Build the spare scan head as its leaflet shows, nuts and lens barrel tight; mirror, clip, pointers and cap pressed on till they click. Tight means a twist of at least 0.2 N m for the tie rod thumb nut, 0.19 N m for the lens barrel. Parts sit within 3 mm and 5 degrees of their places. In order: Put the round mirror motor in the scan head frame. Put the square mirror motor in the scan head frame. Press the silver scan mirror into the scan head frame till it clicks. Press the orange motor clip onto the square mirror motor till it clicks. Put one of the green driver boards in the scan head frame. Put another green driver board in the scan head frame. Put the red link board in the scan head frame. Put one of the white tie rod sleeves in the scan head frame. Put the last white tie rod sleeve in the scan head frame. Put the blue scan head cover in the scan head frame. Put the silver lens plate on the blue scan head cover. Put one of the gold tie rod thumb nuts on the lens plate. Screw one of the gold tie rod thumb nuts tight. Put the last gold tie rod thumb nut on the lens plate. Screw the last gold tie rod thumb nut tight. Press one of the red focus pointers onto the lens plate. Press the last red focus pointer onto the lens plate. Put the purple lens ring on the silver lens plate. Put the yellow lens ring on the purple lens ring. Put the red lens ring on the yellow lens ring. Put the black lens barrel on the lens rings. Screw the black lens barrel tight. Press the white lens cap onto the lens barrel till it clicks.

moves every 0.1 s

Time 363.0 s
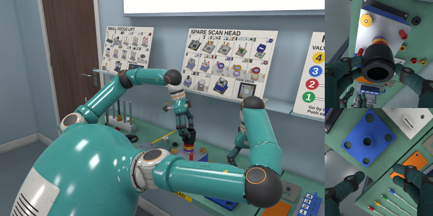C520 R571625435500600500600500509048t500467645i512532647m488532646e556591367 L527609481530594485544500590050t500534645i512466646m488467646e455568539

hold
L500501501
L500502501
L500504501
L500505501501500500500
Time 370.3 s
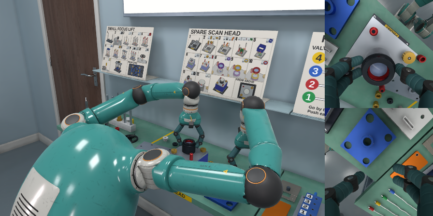C520 R571625435500600500600500509048t500467645i512532647m488532646e556591366 L527623481500600500402500521052t500535645i512466646m488466646e473584527

L500500500500552500500t500494499i500504499m500505499
L501500501500533500500i500503500
L501500500500512500500t500495499i500502500m500503500
L501500500500502500500t500496499i500501500
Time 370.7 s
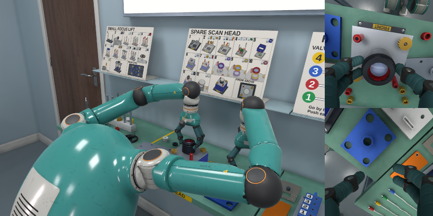C520 R571625435500600500600500508048t500467645i512532647m488532646e556591366 L527623481500600500418500557052t500536645i512467647m488466646e473586527

Lm500502500
Lt500497500
L501500500500497500500t500499500i500501500m500501500
L500500500500492500500t500501500i500499500m500499500
L500500500500475500500t500502500i500498500m500498500
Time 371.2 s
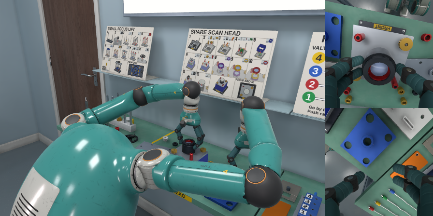C520 R571625435500600500600500508048t500467645i512532647m488532646e556591366 L527623481500600500415500553054t500537646i512466647m488466647e473586527

L500500500500458500500t500503500i500496500m500496500
L500500500500447500500t500503500i500496500m500496500
L500500500500443500500i500496500
L500500499500442500500e495490500
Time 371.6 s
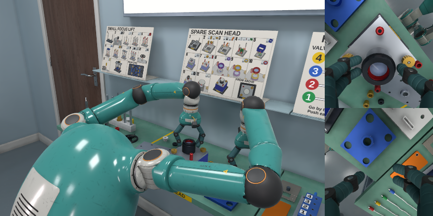C520 R571625435500600500600500508048t500467645i512532647m488532646e556591366 L527623481500600500400500494060t500539646i512463647m488462647e473583527

L500500500500442500500
L500500500500442500500
L501500500500442500500
L501500500500442500500
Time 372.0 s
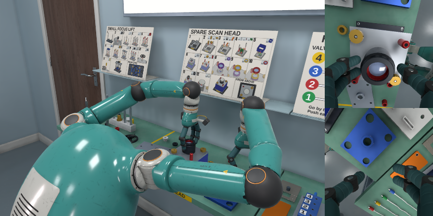C520 R571625435500600500600500508048t500467645i512532647m488532646e556591367 L527623480500600499448499415062t500540645i512461647m488461647e471579526

L500500500500442500500e495488498
L500500500500443500500
L500500500500443500500
L501500501500442500500
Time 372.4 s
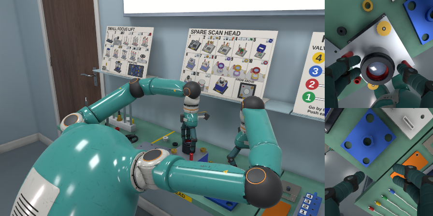C520 R571625435500600500600500508048t500467645i512532647m488532646e556591367 L528623480500600499530499405062t500540645i512461647m488461647e469575525

L501500501501442500500
L501499500500442500500e495486494
L500500500500442500500
L500500501500442500500
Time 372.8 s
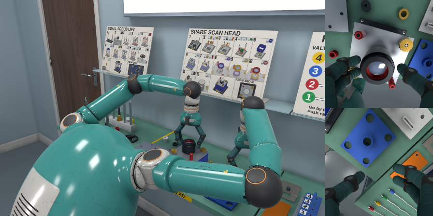C520 R571625435500600500600500508048t500467645i512532647m488532646e556591367 L528623481500600499592500461062t500540645i512461647m488461647e467569523

L500500501500442500500e497495499
L500500501500442500500e499498500
L500500500500442500500e500501501
L500500500500442500500
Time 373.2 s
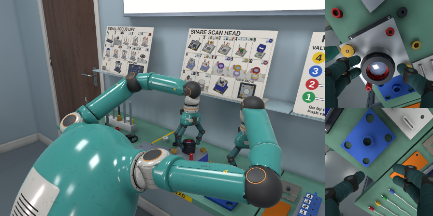C520 R571625435500600500600500509048t500467645i512532647m488532646e556591367 L528623481500600499594500534062t500540645i512461647m488461647e466568523

L500500501500442500500e500500500
L499499501500442500500
L499500500500442500500e500500500
L499500500500442500500
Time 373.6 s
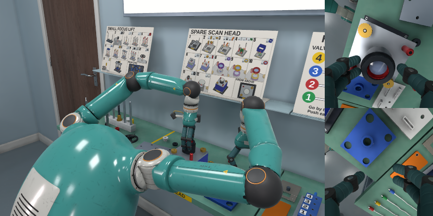C520 R571625435500600500600500508048t500467645i512532647m488532646e556591367 L528622481501600500525500597062t500540645i512461647m488461647e466567523

L500501500500442500500
L500499500500443500500
L500499500500446500500
L500500500500466500500
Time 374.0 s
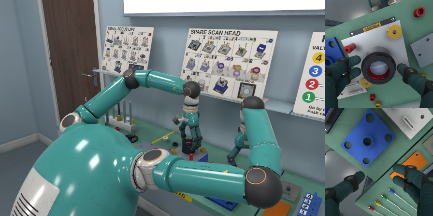C520 R571625435500600500600500508048t500467645i512532647m488532646e556592367 L527623481500600500454500589062t500540645i512461647m488461647e464563520

L500500500500487500500
hold
hold
L500500500500503500500t500496500i500504500m500504500
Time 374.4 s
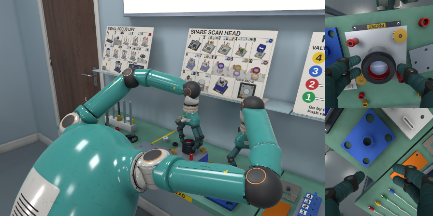C520 R571625435500600500600500508048t500467645i512532647m488532646e556592367 L527623481500600500436500577062t500540645i512461647m488461647e464562519

L499500500500508500500t500497500i500502500m500502500
L499500500500525500500t500492499i500506499m500506499
L500500500500543500500t500498500i500501500m500501500e506514510
L500501499500553500500t500493499i500506499m500506499e510522513
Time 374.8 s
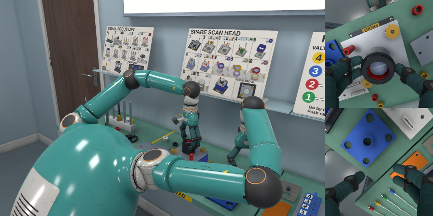C520 R571625435500600500600500508048t500467645i512532647m488532646e556591367 L527623481501600500458500591054t500535645i512465646m488465646e465565522

L500501499500556500500t500491498i500507499m500507499
L500501499500557501500
L501500499500558501500t500491499i500506500
L501500499500557500500t500493499i500505500m500505500
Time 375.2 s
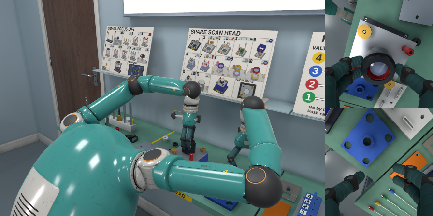C520 R571625435500600500600500509048t500467645i512532647m488532646e556591367 L527623481500600500538500592051t500535645i512467646m488467646e468572525

L500500499500558500500t500495500i500503500m500504500
L500500499500558500500t500496500m500503500e503508502
L500501499500557500500t500497500i500502500m500502500
L500500498500557500500i500501500m500501500
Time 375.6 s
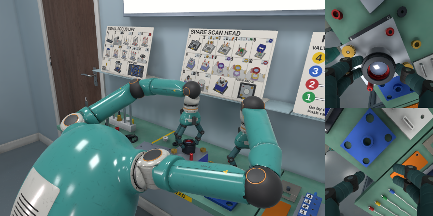C520 R571625435500600500600500508048t500467645i512532647m488532646e556591367 L528623481500600500598500522052t500535646i512466646m488467646e470577526

L500500498500558500500t500497500
L500501499500558500500t500498500e503507501
L500501499500557500500m500501500
L500501500500558500500
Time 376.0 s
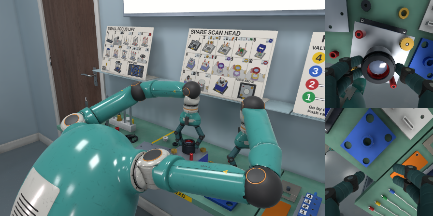C520 R571625435500600500600500508048t500467645i512532647m488532646e556591367 L527623481500600500581500441053t500535646i512465647m488466647e471580527

L500500500500558500500i500502500m500501500
L500500500500557500500m500501500
L500500499500557500500i500503500e501502500
L500500499500558500500
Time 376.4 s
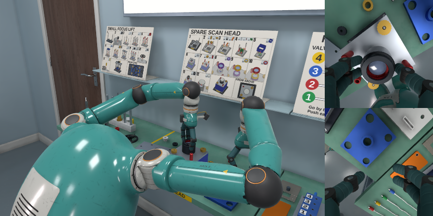C520 R571625435500600500600500508048t500467645i512532647m488532646e556591367 L527623481500600500520500402053t500535646i512465647m488465647e472583527

L500500500500558500500e498495500
L500501500500558500500t500498499
L500500499500557500500
L500500499500557500500e498496500
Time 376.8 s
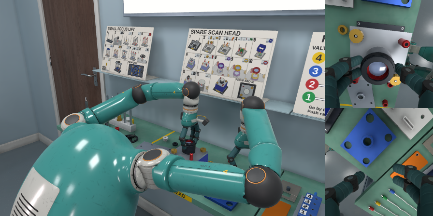C520 R571625435500600500600500508048t500467645i512532647m488532646e556591366 L527623481501600500431501428053t500535645i512465647m488465647e473584527

L500500499500558501500m500503500
L499500500500558501500t500497499i500504499m500505499
L500500500499558500500
L500500501500558500500t500496500
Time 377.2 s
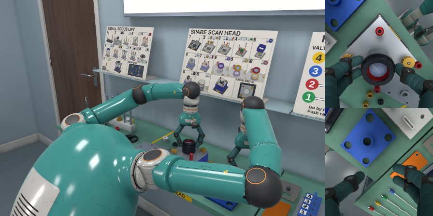C520 R572625435500600500600500508048t500467645i512532647m488532646e556591366 L527623481500600500400500494052t500535645i512466647m488465647e473585527

L500500500500554500500e501503500
L500500500500534500500
L500500500500512500500i500502500
Lm500503500
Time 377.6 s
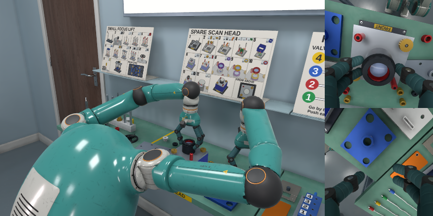C520 R571625435500600500600500508048t500467645i512532647m488532646e556591367 L527623481501600499415501553052t500535646i512466646m488466646e473585528

Lt500496499
Lt500497500i500501500m500502500
L500500500500498500500t500499500m500501500
L500500500500493500500t500501500i500499500m500499500
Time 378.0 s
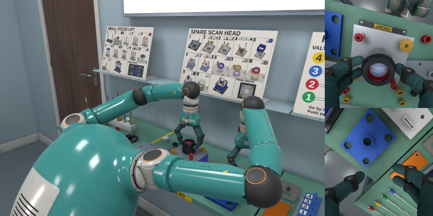C520 R571625435500600500600500508048t500467645i512532647m488532646e556591367 L527623481500600500414501551053t500536646i512466647m488465647e473585527

L500500500500476500500t500502500i500498500m500498500
L500500500500458500500t500503500i500496500m500497500
L500500500500447500500t500504500i500496500m500496500
L500500500500444500500m500497500
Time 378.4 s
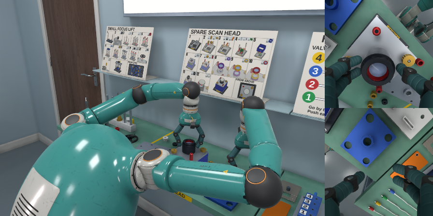C520 R571625435500600500600500508048t500467645i512532647m488532646e556591367 L527623481500600500400500501059t500538646i512463647m488462647e472584527

L500500500500443500500i500498500
L500500500500442500500
L501500500500442500500i500499500
L501500500500442499500i500499500
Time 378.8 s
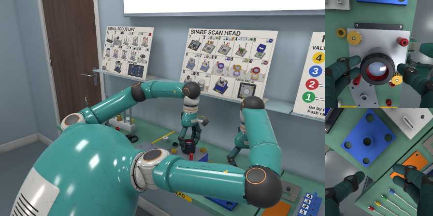C520 R571625435500600500600500508048t500467645i512532647m488532646e556591367 L527623481500600500442500419062t500540646i512462646m488461647e471580527

L500500500500443499500
L500500500500443500500e495488498
L501500500500443500500
L501499500500442500500
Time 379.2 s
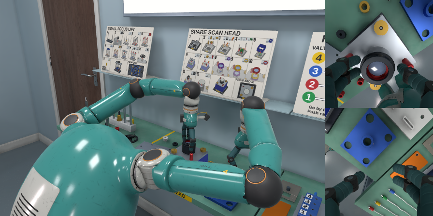C520 R571625435500600500600500508048t500467645i512532647m488532646e556591367 L527623480500600500512500401062t500540646i512461646m488461647e470576526

L500500501500442500500
L500500501500442500500
L501500500500443500500e495486494
L501500500500443500500
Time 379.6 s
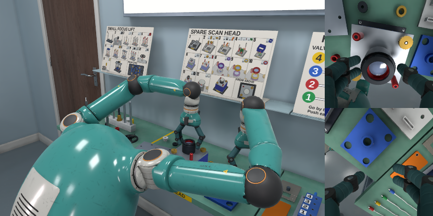C520 R571625435500600500600500508048t500467645i512532647m488532646e556591367 L528623481500600500588500452062t500540646i512461646m488461647e468571524

L500499501500442500500e497493498
L500500501500443500500
L500500501500443500500e500501501
L500500500500443500500
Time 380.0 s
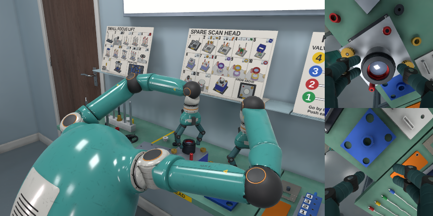C520 R571625435500600500600500508048t500467645i512532647m488532646e556591366 L528623481500600500597500525062t500540646i512461646m488461647e467569523

L499501500500442500500e499499500
L499500500501443500500e499499500
L500500500500443500500e500501501
L500500500500442500500e500500500
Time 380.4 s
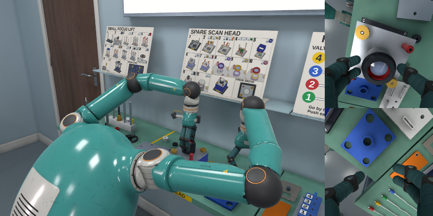C520 R571625435500600500600500508048t500467645i512532647m488532646e556591366 L527623481500600500545500589062t500540646i512461646m488461647e467568523

L500500501500442500500
L499500501500443500500
L499499500500443499500
L499499500500446500500
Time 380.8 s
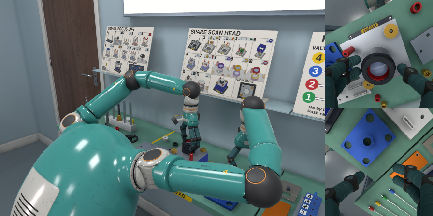C520 R571625435500600500600500508048t500467645i512532647m488532646e556591366 L527623481501600500463500593062t500540646i512461646m488461647e465565522

L500500500500466500500
L501500500500488500500
L500500500
L500500500500500500500
hold
Lt500496500i500504500m500504500
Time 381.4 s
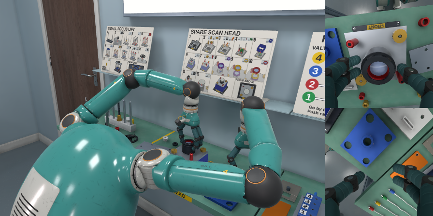C520 R571625435500600500600500508048t500467645i512532647m488532646e556591367 L527623481500600500437500577062t500540646i512461646m488461647e464563520

L500500500500502500500t500495500i500505500m500505500
L500500500500508500500t500495500i500505500m500505500
L500500500500525500500t500495500i500505500m500505500
L500500500500542500500t500499500i500505500m500505500
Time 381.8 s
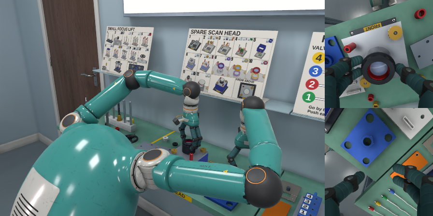C520 R571625435500600500600500508048t500467645i512532647m488532646e556591366 L527623481501600500458500591053t500536646i512466647m488466647e465564521

L500501499501553500500t500494499m500504499e509520510
L501501499501556500500t500488498i500508499m500507499
L501501500500558501500t500483496i500511498m500510498
L501500499500558501500m500510498
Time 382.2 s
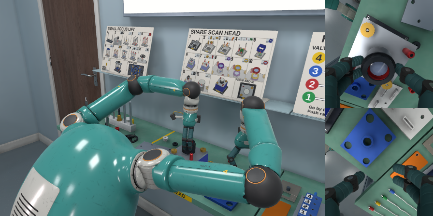C520 R571625435500600500600500508048t500467645i512532647m488532646e556591367 L528623481500600500539500592050t500534645i512467647m488467646e468572525

L501500499500558501500t500483496i500513497m500512498
L500500499500557500500
L500500498500557500500e503506501
L500500498500557500500
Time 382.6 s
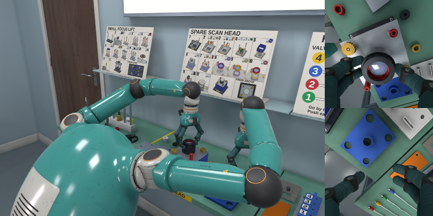C520 R571625435500600500600500508048t500467645i512532647m488532646e556591367 L528623481501600500595499532050t500534645i512467647m488467646e470576526

L500500498500558500500
L500500498500558500500
L500500498501558501500
L500500498501558501500
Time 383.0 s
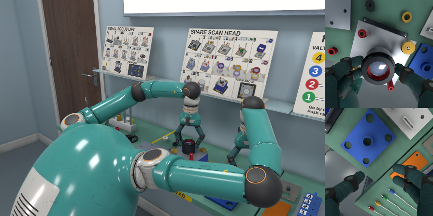C520 R571625435500600500600500508048t500467645i512532647m488532646e556591366 L528623481501600501591500459050t500534645i512467647m488467646e471580527

L500500498500558501500
L500500498500558500500
L500500498500558500500e501502500
L499500498500558501500
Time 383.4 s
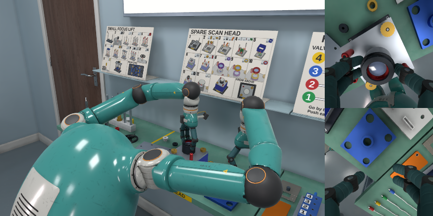C520 R571625435500600500600500508048t500467645i512532647m488532646e556591366 L528623481501600501529500404050t500533645i512466647m488466647e473583527

L499500499500558501500e499495499
L500500499500558501500
L500500499500557500500e500500500
L500500499500557500500
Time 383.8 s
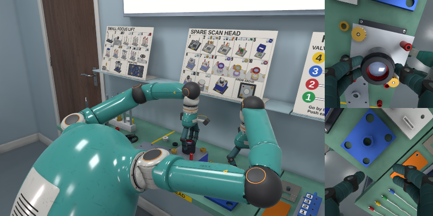C520 R571625435500600500600500508048t500467645i512532647m488532646e556591366 L527623481501600500438501421050t500533645i512466647m488466647e472583527

L500500499500558501500e499497499
L500500499500558501500
L500500499500558500500
L500500499500558500500
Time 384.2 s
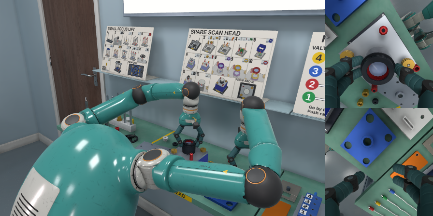C520 R571625435500600500600500508048t500467645i512532647m488532646e556591367 L527623481501600500400501495050t500533645i512467647m488466647e473584527

L501500499500558501500e502504499
L501500498500554501500
L500500498500534500500
L500500498500513500500
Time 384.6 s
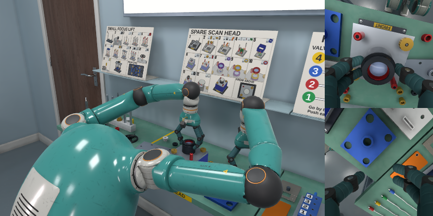C520 R571625435500600500600500509048t500467645i512532647m488532646e556591367 L527623481501600501415500553050t500534645i512467646m488467647e473586527

hold
hold
L500500500500500500500
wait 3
L500500498500497500500t500487497i500511498m500511498
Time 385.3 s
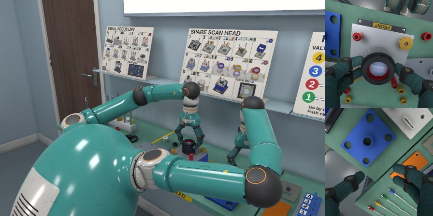C520 R571625435500600500600500508048t500467645i512532647m488532646e556591366 L527623481501600501416500555050t500534645i512467646m488467647e473586527

L500500498500492500500t500494499i500505499m500504499
L500500498499476500500t500501500i500499500m500499500
L500500498499458500500t500502500i500498500m500498500e496488499
L500500498500448500500t500502500i500497500m500497500e493481498
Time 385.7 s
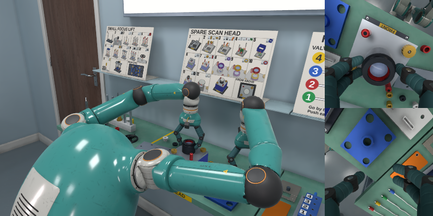C520 R571625435500600500600500508048t500467645i512532647m488532646e556591367 L527623481501600500405501532053t500536646i512466646m488466647e473584527

L500500500500444499500t500503500i500495500m500496500
L500500500500443499500t500504500m500496500
L500500500500443499500
L500500500500443500500
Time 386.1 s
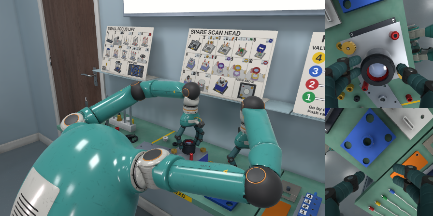C520 R571625435500600500600500508048t500467645i512532647m488532646e556591366 L527623480501600501417501444061t500540646i512462646m488461647e471578526

L500500500500443500500
L501499500500443499500
L501499500500443499500
L500500500499443499500
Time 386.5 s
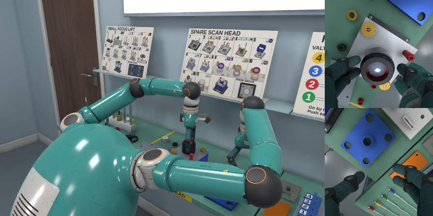C520 R571625435500600500600500508048t500467645i512532647m488532646e556591366 L527623480501600501477501403062t500540646i512461646m488461647e469575525

L500500501500444499500
L501500501500444499500
L501500500500443500500
L500500500500443500500
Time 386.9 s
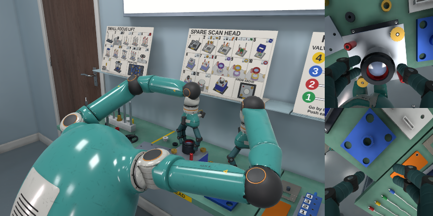C520 R571625435500600500600500508048t500467645i512532647m488532646e556591366 L528623480501600501565500424062t500540646i512461646m488461647e468571524

L500500500500443499500
L500500501500443499500e499499500
L500500501500447499500
L500500501500467500500
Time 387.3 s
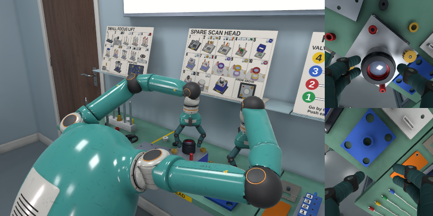C520 R571625435500600500600500508048t500467645i512532647m488532646e556591367 L528623481501600501600499496062t500540646i512461646m488461647e467569523

L500499500500488500500
hold
hold
L500500500500502500500t500496500i500504500m500504500
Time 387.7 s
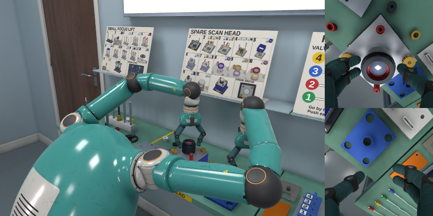C520 R571625435500600500600500508048t500467645i512532647m488532646e556591367 L528623481501600501600499507062t500540646i512461646m488461647e467568523

L500500500499508500500t500495500i500505500m500505500
L500500500499525500500t500495500i500505500m500505500
L500501500500542500500t500495500i500505500m500505500
L500501499500552500500t500499500i500500501m500505500
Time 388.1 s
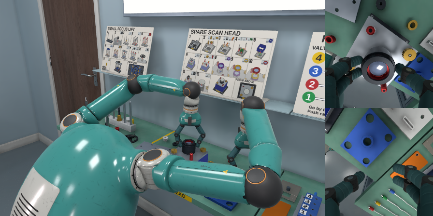C520 R571625435500600500600500508048t500467645i512532647m488532646e556591367 L528623481501600500598499482054t500536646i512465646m488465647e468571524

L500500499500555501500t500497500i500503500m500502500
L500500499500556500500t500491498i500508499m500506499
L500500500500557500500t500485496i500513497m500511497e503510504
L500500500500557500500t500485496i500514497m500512497
